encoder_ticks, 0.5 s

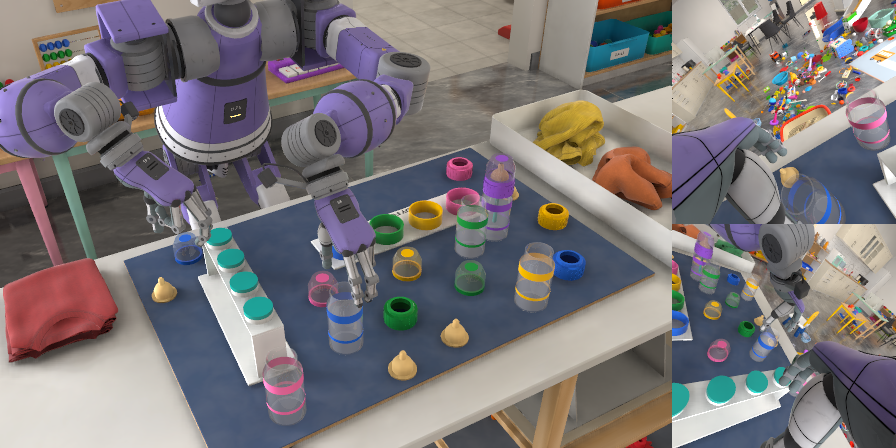R joints 108 76 -62 117 94 -68 0, 482 -256 227, 1 0 -100, 77 64 0, 65, tips 15 7 125, 24 88 126, 7 87 125, -10 40 66. L joints 116 8 -82 75 47 -83 71, 638 -50 153, 0 0 -100, -100 -8 0, 88, tips 15 5 124, 24 -98 126, 6 -98 125, -10 -40 66. Torso joints 352. Base. Camera 1359 -417 841, -73 36 -58, 47 88 -4
3282,2918,1342,3374,3112,1279,2049,65,15,7,125,24,88,126,7,87,125,-10,40,66,3364,2138,1114,2902,2586,1103,2861,88,15,5,124,24,-98,126,6,-98,125,-10,-40,66,352,0,0,2048

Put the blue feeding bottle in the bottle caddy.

3283,2918,1342,3375,3113,1279,2049,68,15,5,125,24,88,126,7,88,125,-10,40,67,3323,2135,1099,2890,2551,1134,2875,59,15,-12,124,24,-83,126,6,-82,125,-10,-40,67,352,0,0,2048
